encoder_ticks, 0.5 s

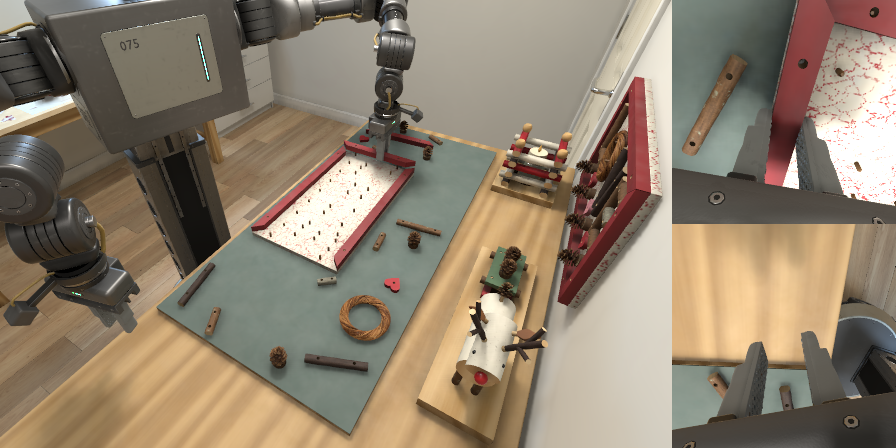R joints 107 45 -117 117 -71 4 38, 465 -316 103, 0 -1 -100, -85 -53 0, 29. L joints 105 72 -121 125 -74 -6 -23, 367 452 60, 0 0 -100, 28 -96 0, 21. Torso joints 747. Base. Camera 956 -278 630, -54 50 -68, 68 74 0
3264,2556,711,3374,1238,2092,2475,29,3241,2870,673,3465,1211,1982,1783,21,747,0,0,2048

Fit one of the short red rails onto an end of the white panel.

3264,2556,711,3374,1238,2091,2475,29,3221,2865,669,3454,1230,1968,1774,0,747,0,0,2048
